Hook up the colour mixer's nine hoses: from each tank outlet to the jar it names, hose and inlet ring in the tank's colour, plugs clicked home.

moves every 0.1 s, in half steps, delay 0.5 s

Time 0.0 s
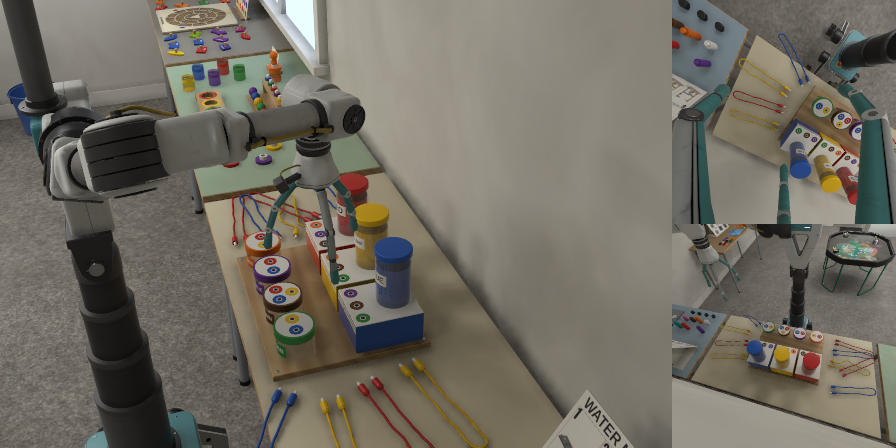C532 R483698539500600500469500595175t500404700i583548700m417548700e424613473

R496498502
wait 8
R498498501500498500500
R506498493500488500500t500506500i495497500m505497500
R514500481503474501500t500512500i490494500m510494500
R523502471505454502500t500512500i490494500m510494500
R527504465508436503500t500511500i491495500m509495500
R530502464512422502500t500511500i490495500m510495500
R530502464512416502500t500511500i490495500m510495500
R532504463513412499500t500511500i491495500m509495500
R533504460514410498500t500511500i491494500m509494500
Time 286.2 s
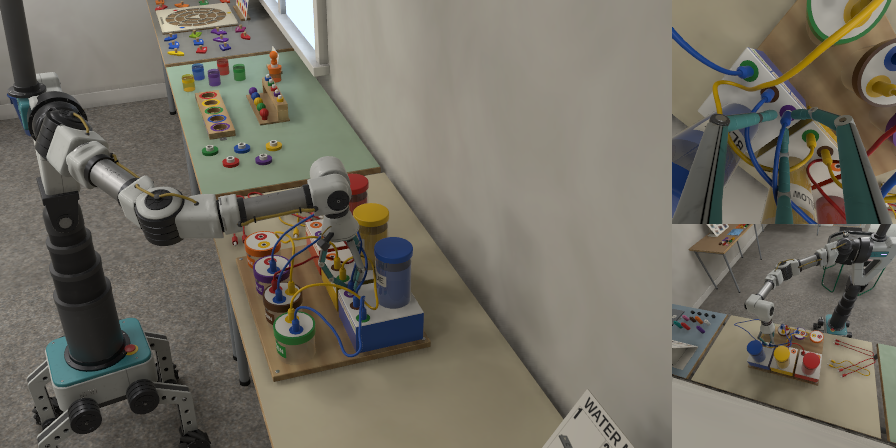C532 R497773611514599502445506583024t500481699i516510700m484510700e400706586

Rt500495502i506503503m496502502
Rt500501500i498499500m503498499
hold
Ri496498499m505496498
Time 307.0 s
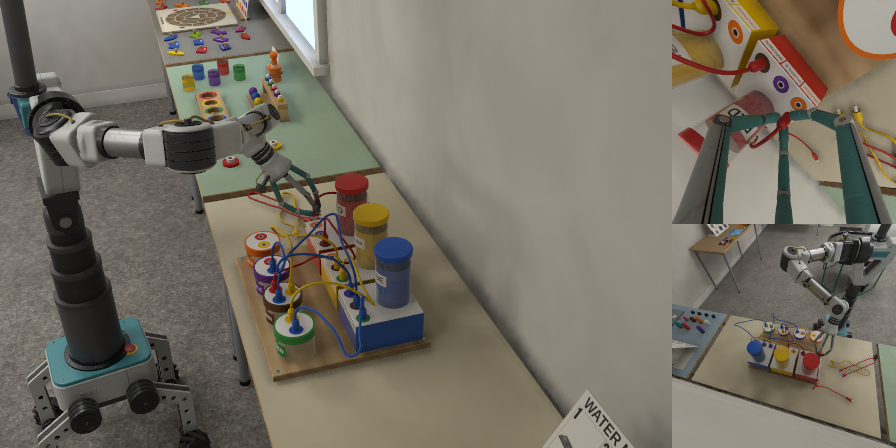C532 R474769688559581503456528586014t500488698i514508698m489506698e414677605

R496506502496500506500
R497508503496500506500
R497510503
R496510502499500503500
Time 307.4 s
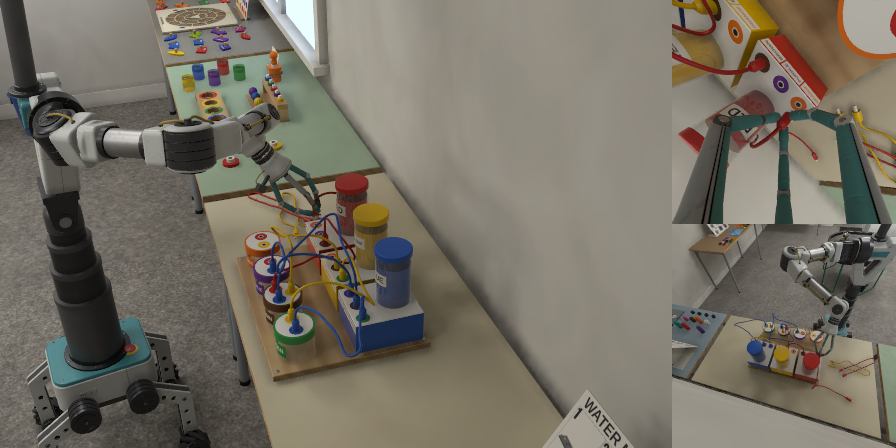C532 R474768689559581503456528585014t500488698i514508698m489506698e414677605

R496510500
R496510502
R496510502
R498510501t500511497
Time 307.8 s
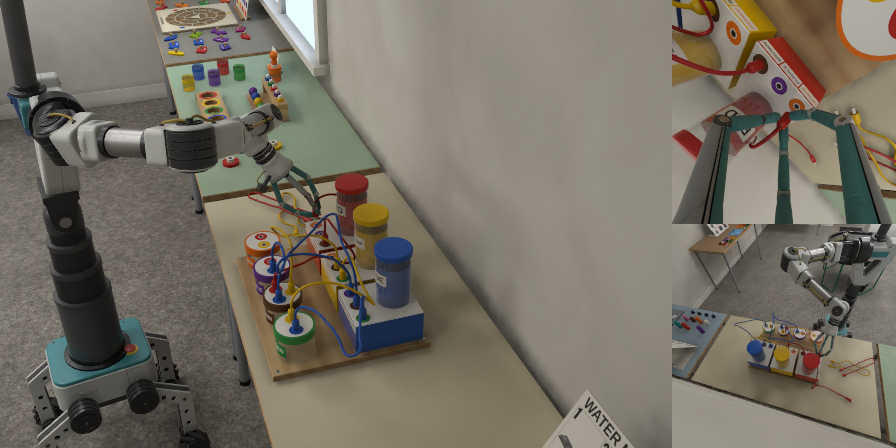C532 R474770689556583502456528585014t500488698i514508698m489506698e415677606

R497510499
R497512499
R497512499
R497510499
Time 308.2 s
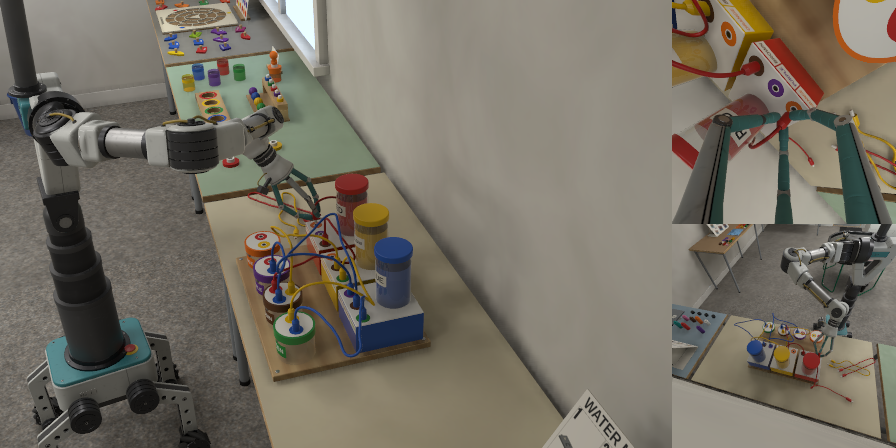C532 R474772689556583502455528585014t500488698i514508698m489506698e416678607

R496512500t500513495i475488488m523490490
R497512499t500516494i473486487m526489488
R497512499t500519493i470485485m530488486
R497512499t500520492i470484484m532487485
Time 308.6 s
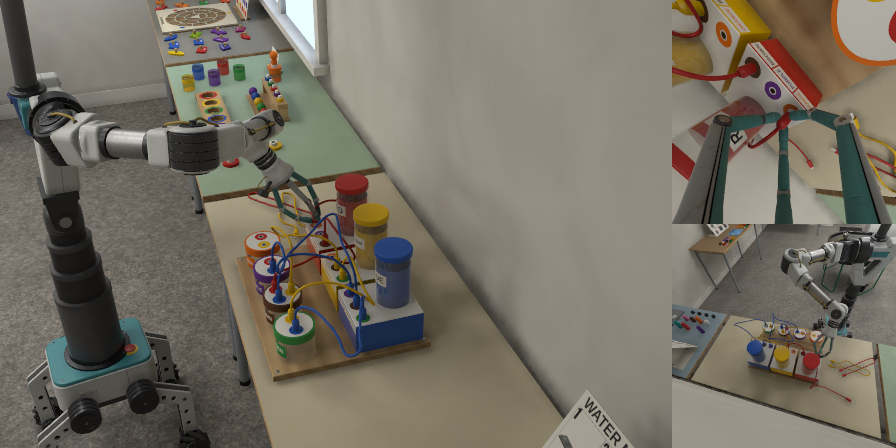C532 R474774689556583502455528585014t500488698i514507698m489505698e416679607

hold
Rt500519493
hold
hold
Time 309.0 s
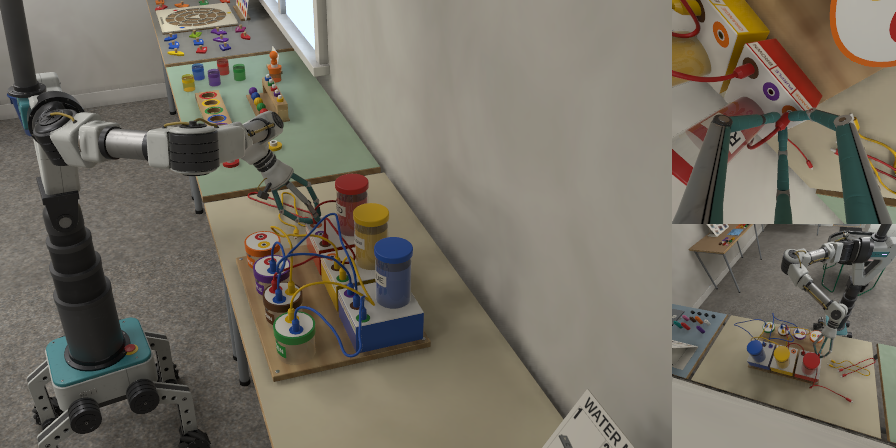C532 R474776689556583502455528585013t500488698i512507697m489505697e416679607

hold
R497500499t500511497i483491493m518493493
R498494501500500504500t500501500i498499500m502499500
R504484500499500529500t500499500i501500500m499500500
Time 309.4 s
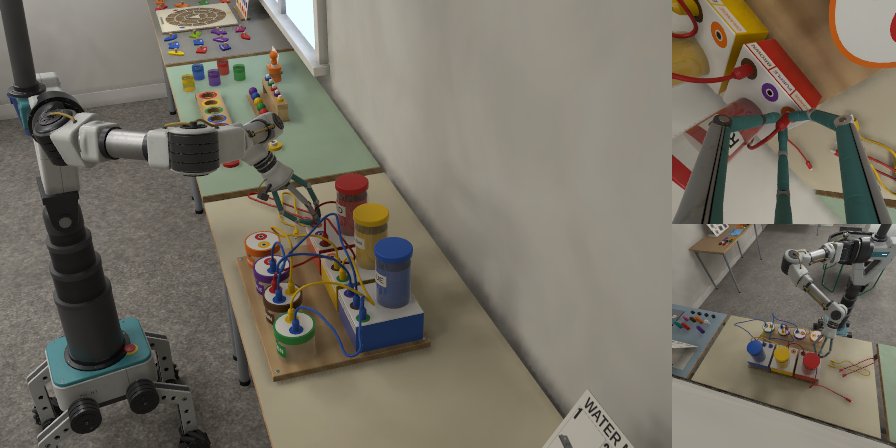C532 R474776689556583502455528585013t500488697i512507697m489505697e416680608

R511472500498500557500i501500500m499500500
R519462503498500579500t500500499
R520458507498500583500t500496502i502501503m499503502
R514466507500500567500t500500501i499500501m504500500e528508562
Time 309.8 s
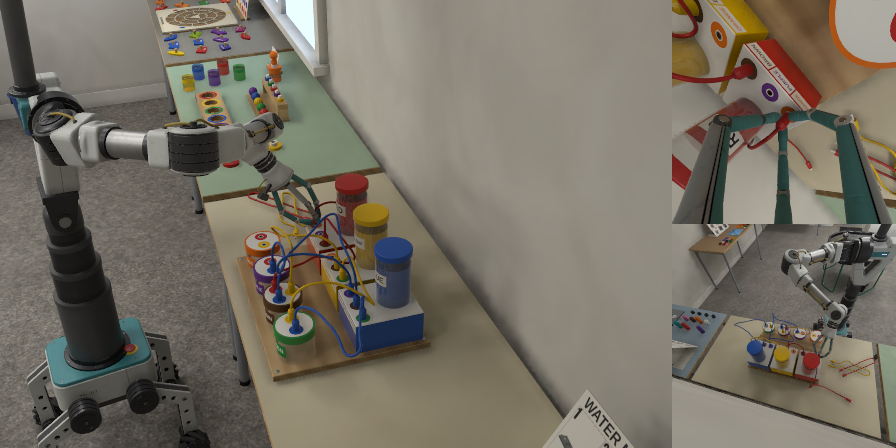C532 R474776689556583502455528585013t500488698i512507697m488505698e416680608

R506476508501498545500t500507498i491495497m511495496e520506548
Rt500517494i480489492m521488491
Rt500499502i501501502m498501502
R496498502t500497502i502501502m498502502
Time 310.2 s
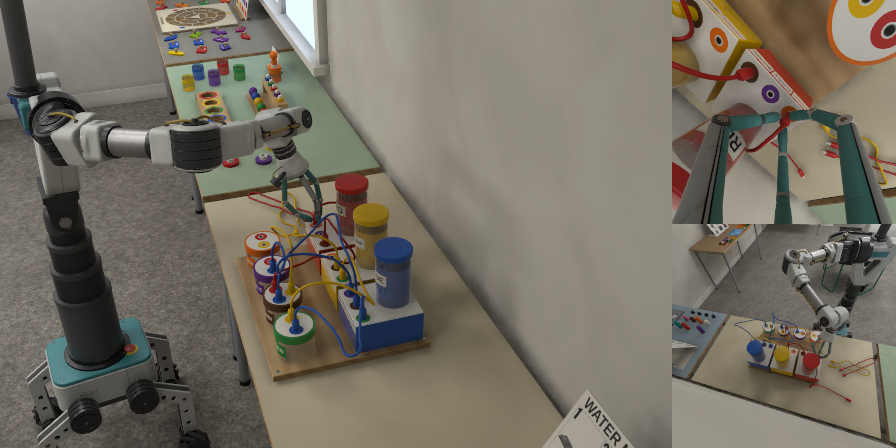C532 R474773688526597499449514585017t500487697i514508697m486505698e417679610

Rt500506498i491495497m508496497
Rt500498500i502501501m497502501
Rt500500501i502501502m498501502
Rt500500501i499500500m500500501
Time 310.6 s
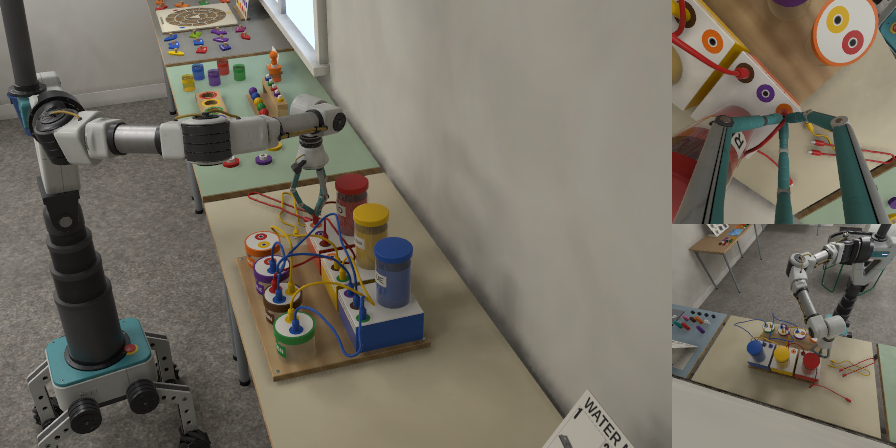C532 R474770689500600500447500585003t500491697i508504696m495503696e421679619

Rt500506498i492495497m508495497
R497502499t500506498
R497508497m506497498
R496518495
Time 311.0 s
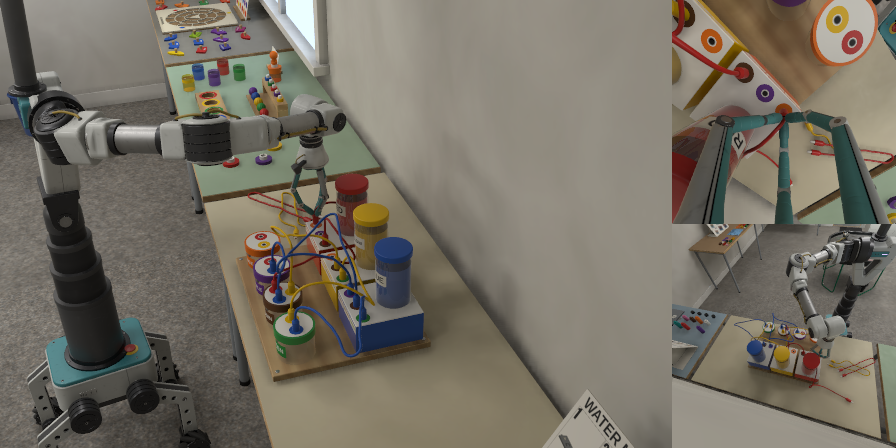C532 R474770689500600500446500584006t500489698i509505698m493504698e421679619

R495528493
R497534493
R497538493
R499538492
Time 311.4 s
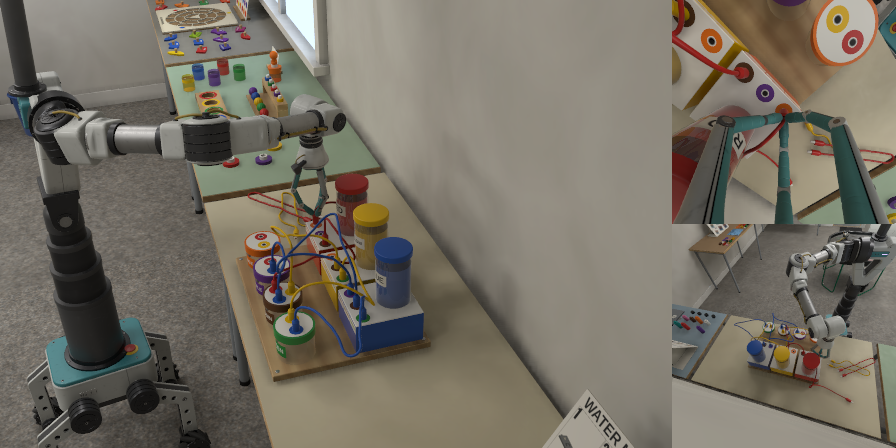C532 R474771689501600500446500584003t500491698i507504698m494503698e421679619

R496534491
hold
hold
R495514493
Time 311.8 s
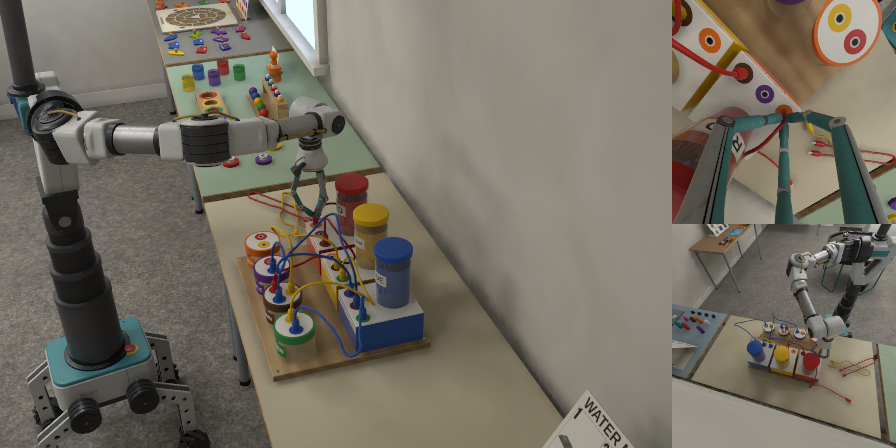C532 R474772689501600501446500584004t500491698i507504697m494504698e421680618

R497498497
R496486500t500501500i496497500m504497499
R496478502t500496501i502500501m498501501
R494474502t500489501i510504501m490505501
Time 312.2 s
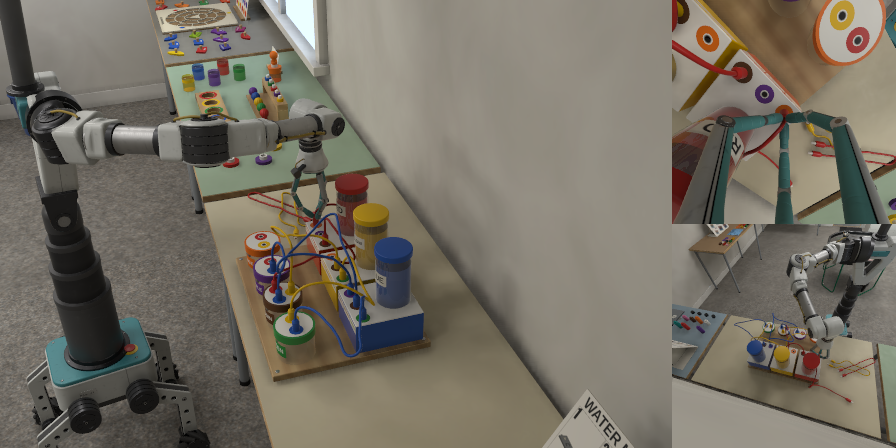C532 R474773689501600501446500584005t500491698i508505697m493505698e421681618

R496468502t500494501i506502501m494503501
R494458502t500493501i508504501m491504501
R496440502t500491500i508505500m491505500
R496412502t500485500i513508500m487507500
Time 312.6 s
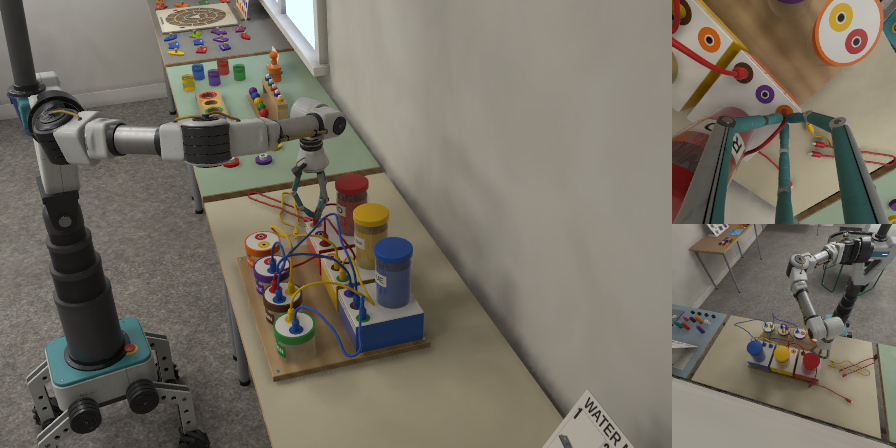C532 R474772689500600500446500584005t500491698i507506698m493505698e421681619

R497384503t500489500i510506500
R497362503e492448506
R497350503e491444510
R496344502e491442515
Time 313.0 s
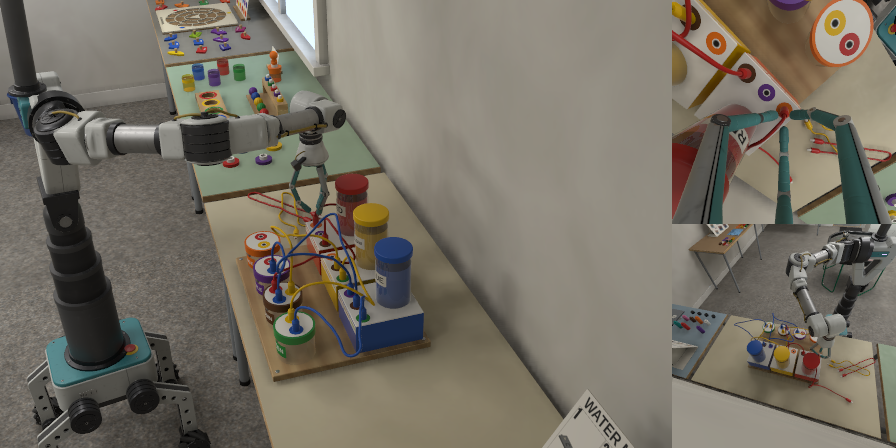C532 R474767689500600500446500584024t500482699i516509699m484509700e421679618

R493348505498496501500t500502500i498499500m503499500e492442523
R484378524490472502500t500508500i493496500m507496500
R471418545482444503500t500502500i498499500m502499500
R463464563476422506500t500508498i489494497m510494497
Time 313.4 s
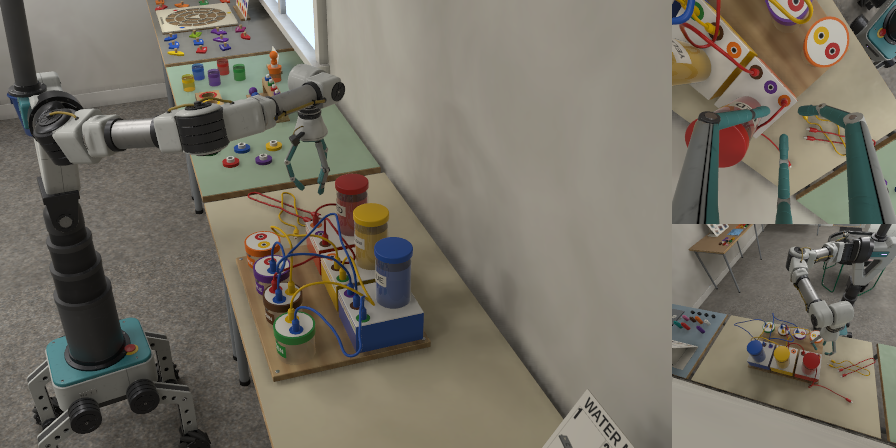C532 R474747689501600500446500584050t500469699i527516699m473515699e419672618

R459498569473412509500t500503500i498499500m503498500
R458524570473408513500i497498501m503498501
R456546572473408518500t500502501i500500502m500500502
R455568575472410522500t500506499i492495498m508496498
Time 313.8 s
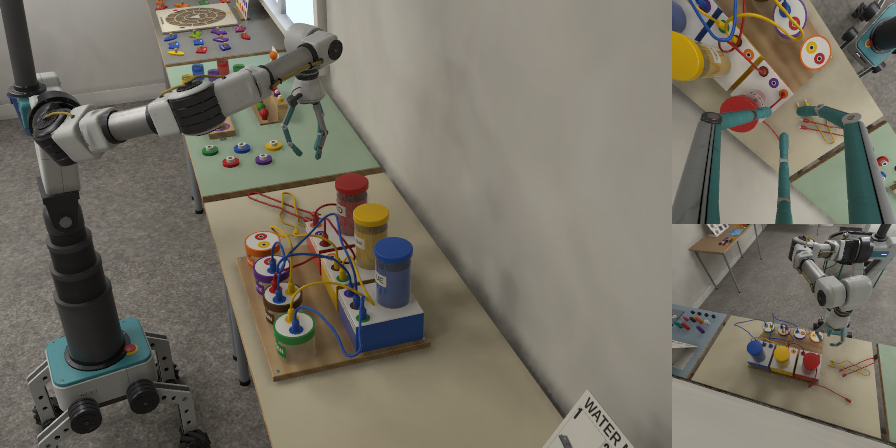C532 R473724690500600498440502580040t500474699i523513699m477513699e418662621

R455588575473412524500t500501500i498499500m501499500
R459610569474416526500t500500501e516546600
R461628562477422527500t500498501i503502501e514558596
R467640551480434526500m499501500e510566587
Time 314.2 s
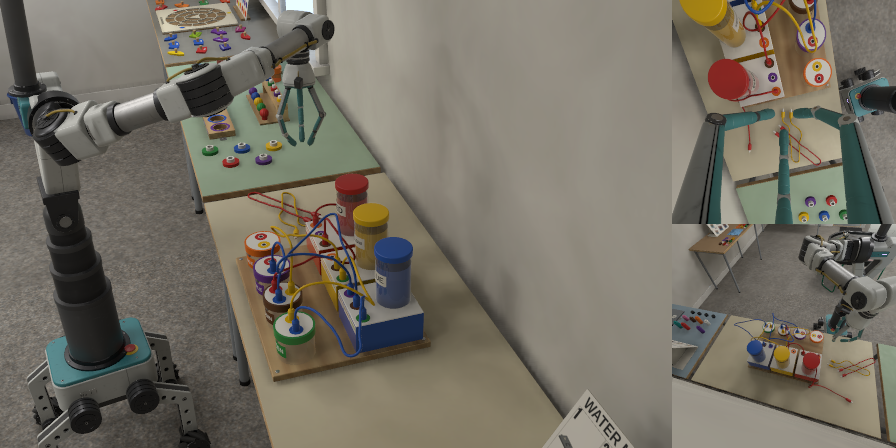C532 R466723701500598482408507538032t500477699i520511699m481511700e420658636

R474648541485448521500e510578576
R478650531489464515500
R483652522493476509500
R489642515498486505500
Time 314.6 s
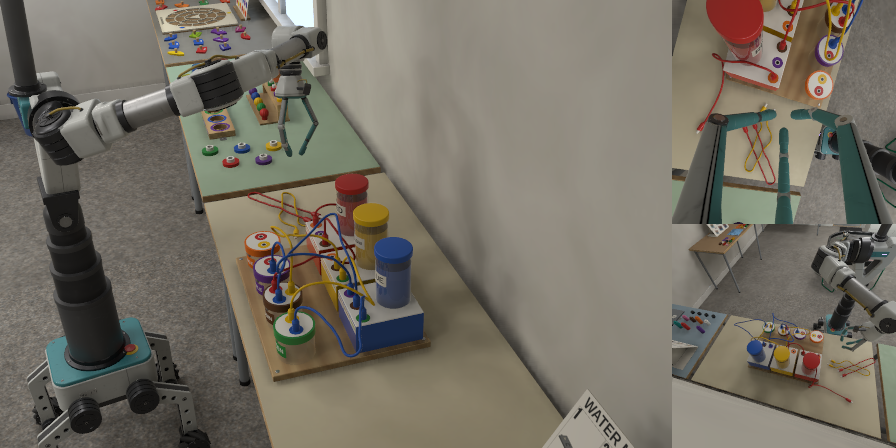C532 R459739712499594466401494487027t500480700i517510699m483509699e423663653

R491630510
R493608505
R494588502
R496562502
